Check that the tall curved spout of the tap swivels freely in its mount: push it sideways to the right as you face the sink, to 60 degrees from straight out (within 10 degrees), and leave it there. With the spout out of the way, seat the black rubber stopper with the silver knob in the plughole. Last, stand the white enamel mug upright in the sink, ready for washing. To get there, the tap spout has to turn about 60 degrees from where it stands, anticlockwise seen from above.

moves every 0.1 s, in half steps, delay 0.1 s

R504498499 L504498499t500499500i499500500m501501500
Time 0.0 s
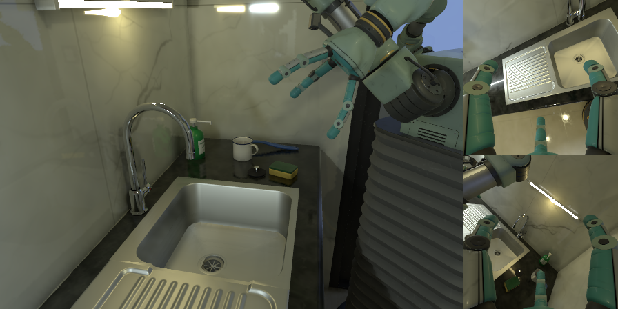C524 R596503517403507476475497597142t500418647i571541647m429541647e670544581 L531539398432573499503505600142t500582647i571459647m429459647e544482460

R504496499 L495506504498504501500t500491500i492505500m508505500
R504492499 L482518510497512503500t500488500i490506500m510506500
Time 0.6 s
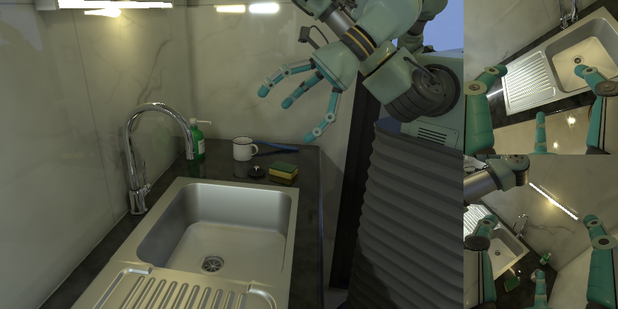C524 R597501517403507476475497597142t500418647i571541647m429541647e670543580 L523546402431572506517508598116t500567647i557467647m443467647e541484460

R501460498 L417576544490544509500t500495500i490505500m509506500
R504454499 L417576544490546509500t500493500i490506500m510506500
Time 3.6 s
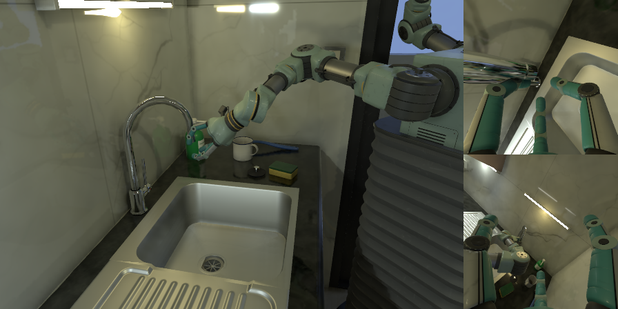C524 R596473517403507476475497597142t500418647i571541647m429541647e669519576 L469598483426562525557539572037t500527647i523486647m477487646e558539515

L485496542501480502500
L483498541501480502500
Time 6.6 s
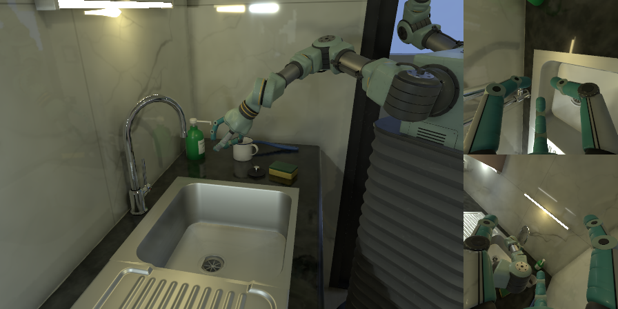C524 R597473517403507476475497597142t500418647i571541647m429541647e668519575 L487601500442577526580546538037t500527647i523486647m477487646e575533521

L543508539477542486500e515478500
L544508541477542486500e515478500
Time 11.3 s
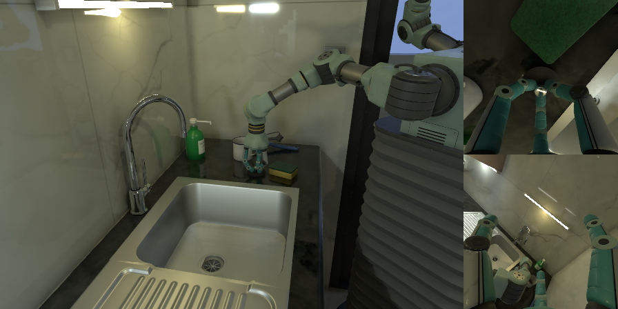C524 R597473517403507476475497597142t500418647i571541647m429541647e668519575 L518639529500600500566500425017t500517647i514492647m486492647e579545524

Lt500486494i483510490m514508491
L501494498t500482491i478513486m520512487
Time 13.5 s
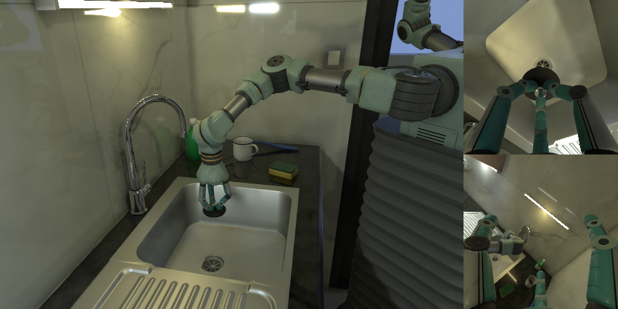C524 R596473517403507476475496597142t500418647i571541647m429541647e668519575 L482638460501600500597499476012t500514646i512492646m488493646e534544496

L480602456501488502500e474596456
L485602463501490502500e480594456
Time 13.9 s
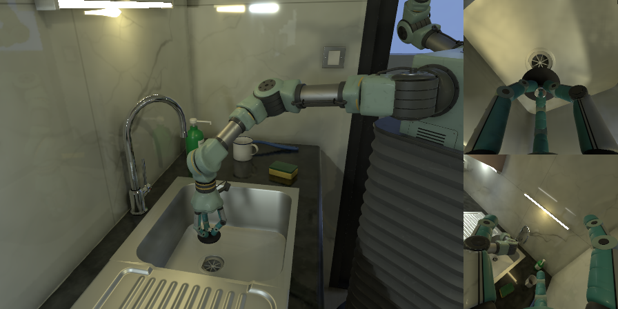C524 R597473517403507476475497597142t500418647i571541647m429541647e668519575 L478656452501600500598499483012t500514646i512492646m488493646e528560487

L497534489e497536482
hold
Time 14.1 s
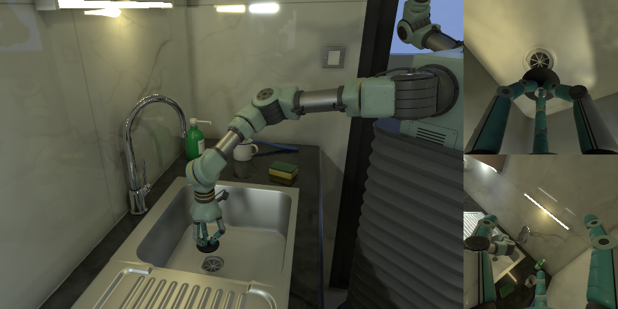C524 R596473517403507476475497597142t500418647i571541647m429541647e668519575 L477662450500600500599500484012t500514646i512492646m488493646e527565484

hold
L502496499
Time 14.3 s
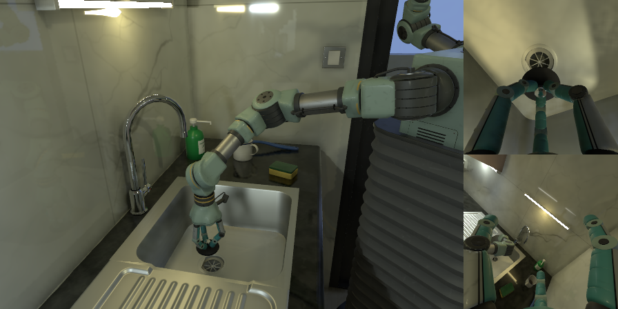C524 R596473517403507476475497597142t500418647i571541647m429541647e668519576 L477663450500600500599500484012t500514646i512492646m488493646e527567483

hold
L502500499500498500500
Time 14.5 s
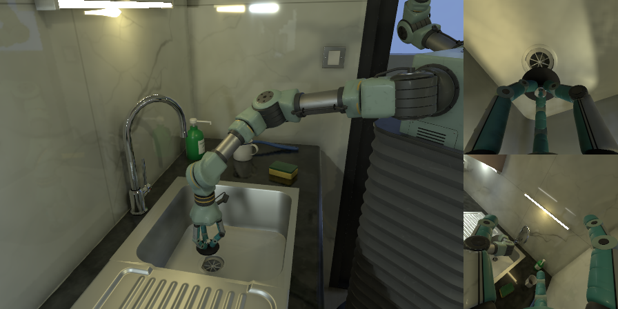C524 R597473517403507476475497597142t500418647i571541647m429541647e668519576 L477663450500600500599500484012t500514646i512492646m488493646e527567483

L506516505
L510536512
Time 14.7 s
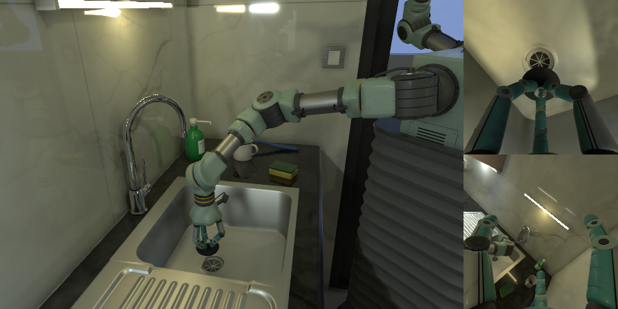C524 R597473517403507476475497597142t500418647i571541647m429541647e668519576 L476663450500600500599500484012t500514646i512492646m488493646e527567483

L513558517
L516570518
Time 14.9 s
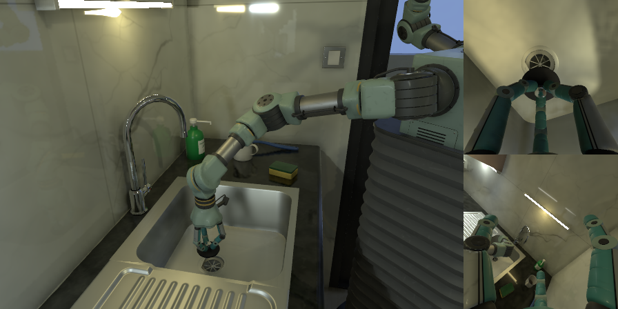C524 R597473517403507476475497597142t500418647i571541647m429541647e668519575 L477667451500600500599500485012t500514646i512492646m488493646e527570483

L512570513
L509562508i483516487
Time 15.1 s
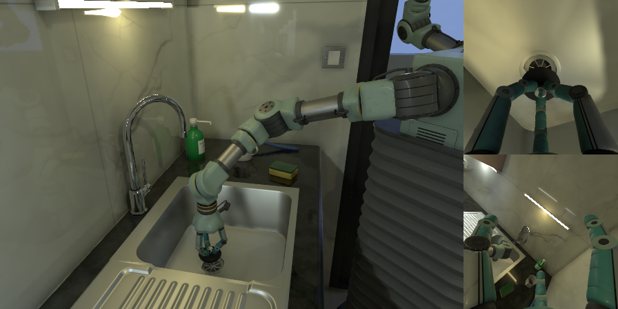C524 R597473517403507476475497597142t500418647i571541647m429541647e668519575 L478672452500600500599500485012t500514646i512492646m488493646e529575483

L504546501
L502534499
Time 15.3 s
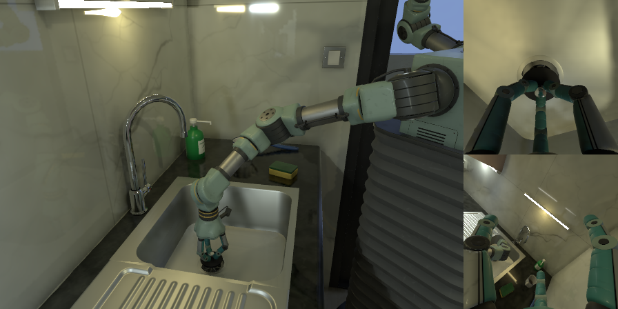C524 R597473517403507476475497597142t500418647i571541647m429541647e668519575 L479679454500600500599500485012t500514646i512493646m488493646e530580481

L502524499
L504520501
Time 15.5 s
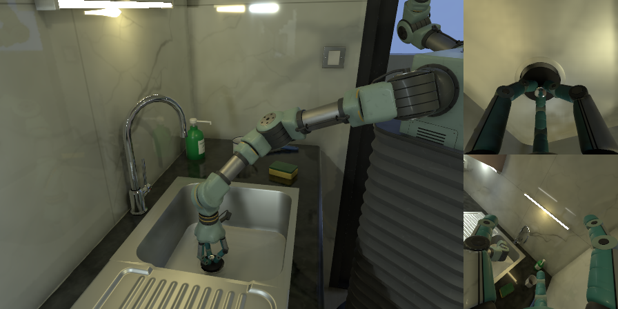C524 R596473517403507476475497597142t500418647i571541647m429541647e668519575 L478682454500600500599500485011t500514646i512493646m488493646e530583480

L504512499
hold
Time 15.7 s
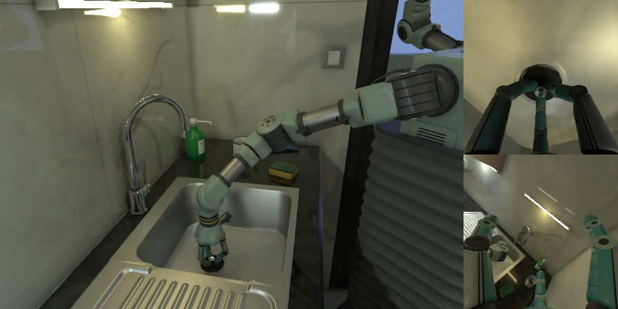C524 R597473517403507476475497597142t500418647i571541647m429541647e668519575 L479684454500600500599500485011t500514646i512493646m489493646e531584479

hold
hold
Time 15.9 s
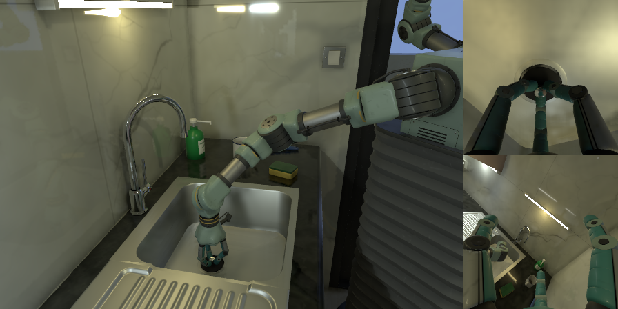C524 R597473517403507476475497597142t500418647i571541647m429541647e668519575 L479684454500600500599500485011t500514646i512493646m489493646e531585478

Lt500488494i486511492m514507492
L501504498t500496498i495504498m505503498
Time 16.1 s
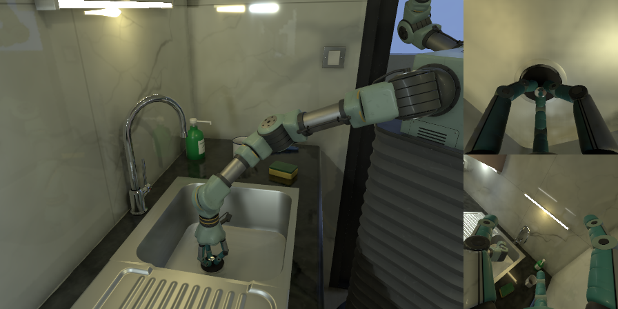C524 R597473517403507476475497597142t500418647i571541647m429541647e668519576 L479684454500600500599500485011t500514646i512493646m489493646e531585478

L501502498t500501500i501500500m499500500
L501500498t500502500i502499500m498499500
L503498497t500503500i503498500m497498500
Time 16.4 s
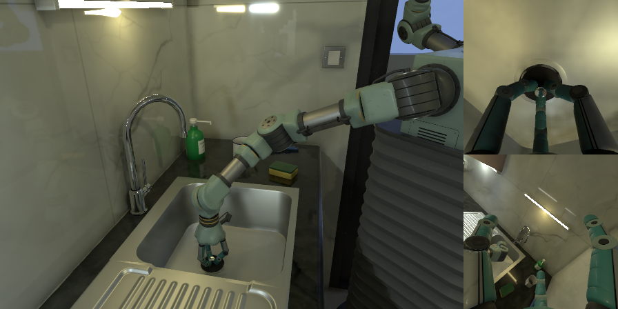C524 R597473517403507476475497597142t500418647i571541647m429541647e668519576 L479684454500600500599500485012t500515646i513493646m488493646e531585478

L504492499t500504500i504498500m497498500
L504472499t500514500i512493500m488493500
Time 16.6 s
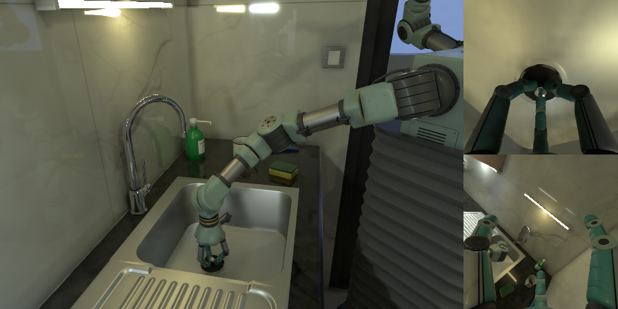C524 R597473517403507476475497597142t500418647i571541647m429541647e668519575 L479684454500600500599500485015t500516646i514492646m487492646e531585478

L502450501t500524500i521487500m481489500e494460521
L503424503501504502500t500525500i529483498m477487500e491436532
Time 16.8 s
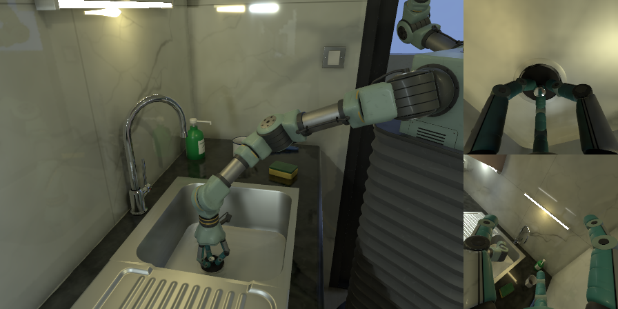C524 R596473517403507476475497597142t500418647i571541647m429541647e668519575 L479683454500600500599500485024t500521646i518490646m483490646e531584479

L506406507503510503500t500524501i525485500m476486501
L507388510506518505500t500524500i521488500m476486500
